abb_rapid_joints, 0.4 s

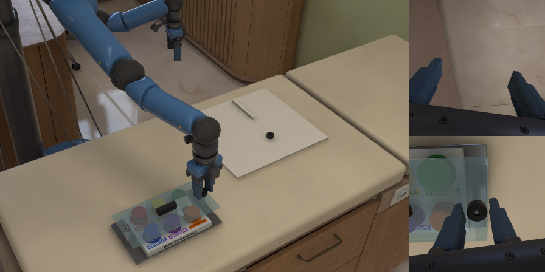R joints 62 58 35 0 -93 3, 385 -786 859, 0 0 -100, 91 42 0, 35. L joints -18 22 93 0 -115 18, 529 67 816, 0 0 -100, 0 100 0, 94. Torso joints 598. Base. Camera 30 -1774 1925, 26 73 -63, 95 -30 4
T_ROB_R: MoveAbsJ [61.9,58.3,34.7,0.1,-93.0,3.4], vmax, fine, tool0;
T_ROB_R: g_MoveTo 35.2;
T_ROB_L: MoveAbsJ [-18.3,21.9,93.0,0.0,-114.8,18.3], vmax, fine, tool0;
T_ROB_L: g_MoveTo 94.0;
Set_torso [598.2];
Set_base [0.0,0.0,0.0];

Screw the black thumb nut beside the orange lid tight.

T_ROB_R: MoveAbsJ [61.9,58.4,34.7,0.1,-93.2,-50.5], vmax, fine, tool0;
Set_base [0.1,0.0,0.0];
